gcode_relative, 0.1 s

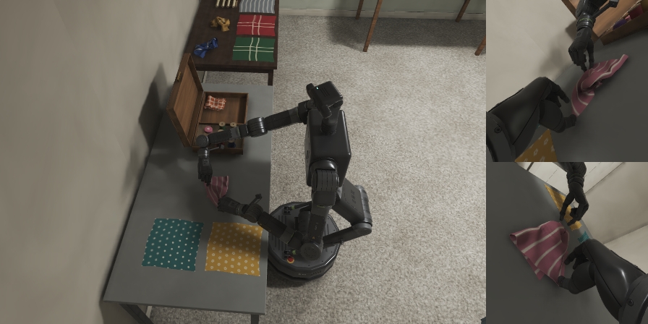R 587 11 821, 13 31 -94, -36 90 24, 16, tips 15 25 124, 15 69 126, 6 43 75, -10 40 66, -21 39 60. L 476 169 829, 44 -21 -87, -78 38 -49, 17, tips 15 -24 124, 15 -67 124, 7 -44 73, -10 -40 65, -22 -39 59. Base. Camera 286 1060 2336, 6 -62 -78, -100 -7 -2

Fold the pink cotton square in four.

T1 G91 G1 X-0.5 Y0.4 Z0.0 A-0.4 B-0.1 C0.2 S23.7
T2 G91 G1 X0.5 Y-0.7 Z1.6 A0.5 B1.1 C0.0 S15.0
T2 M100 (index) 0.0 -1.2 0.8
